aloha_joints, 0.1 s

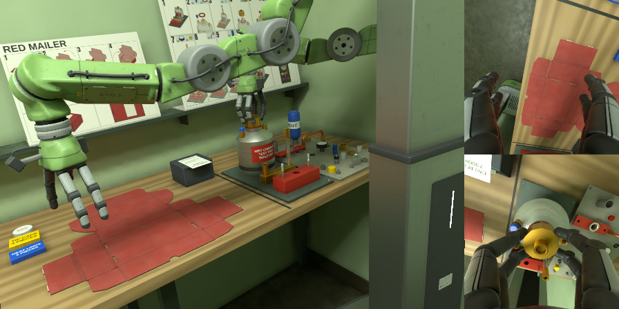R joints -48 12 61 31 132 131 -120, 422 185 195, 0 0 -100, 51 -86 0, 39, tips 19 -28 146, 18 27 146, -18 26 146, -18 -26 145. L joints 91 32 36 34 136 126 -112, 73 764 179, 0 0 -100, 92 40 0, 126, tips 18 74 147, 18 -74 147, -18 -74 147, -18 74 147. Torso joints 808. Base. Camera -633 701 458, 88 -35 -31, -41 -91 -12
[1.585, 0.552, 0.620, 0.587, 2.371, 2.191, -1.948, 1.00, 0.018, 0.074, 0.147, 0.018, -0.074, 0.147, -0.018, -0.074, 0.147, -0.018, 0.074, 0.147, -0.838, 0.204, 1.073, 0.540, 2.311, 2.287, -2.100, 0.31, 0.019, -0.028, 0.146, 0.018, 0.027, 0.146, -0.018, 0.026, 0.146, -0.018, -0.026, 0.145, 0.808, 0.000, 0.000, 0.000]

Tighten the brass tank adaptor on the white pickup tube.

[1.585, 0.551, 0.621, 0.588, 2.370, 2.192, -1.949, 1.00, 0.018, 0.074, 0.147, 0.018, -0.074, 0.147, -0.018, -0.074, 0.147, -0.018, 0.074, 0.147, -0.840, 0.222, 0.998, 0.628, 2.270, 2.342, -1.632, 0.19, 0.019, -0.007, 0.138, 0.018, -0.004, 0.134, -0.018, -0.003, 0.134, -0.018, 0.004, 0.133, 0.808, 0.000, 0.000, 0.000]
